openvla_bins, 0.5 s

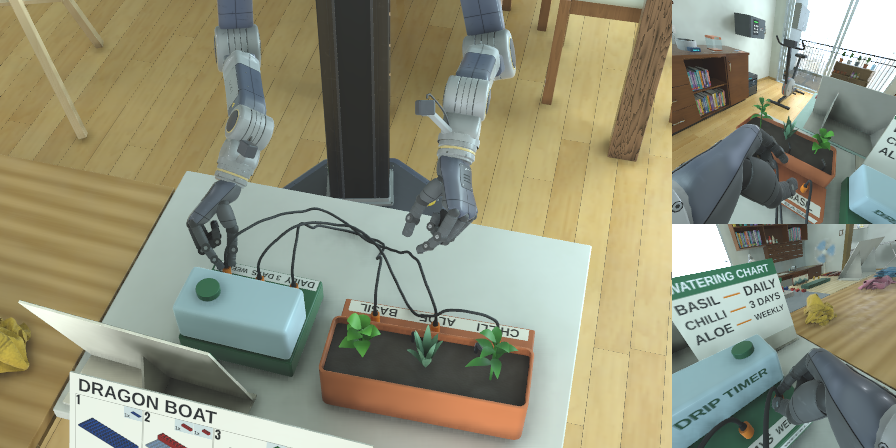R -195 64 1554, 29 96 7, -93 30 -21, 0, tips 15 35 125, 17 54 126, 7 44 67, -10 41 60, -22 41 54. L 127 22 1420, -60 73 31, -47 -65 60, 13, tips 15 -27 124, 15 -66 125, 7 -43 74, -10 -40 66, -21 -39 60. Base. Camera 2045, -5 -66 -75

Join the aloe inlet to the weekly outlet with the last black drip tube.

128 136 138 128 128 128 2 128 131 127 128 125 127 128 128 126 128 129 127 128 127 129 128 128 128 128 128 128 34 128 128 128 128 128 128 128 128 128 128 128 128 128 128 128 128 128 128
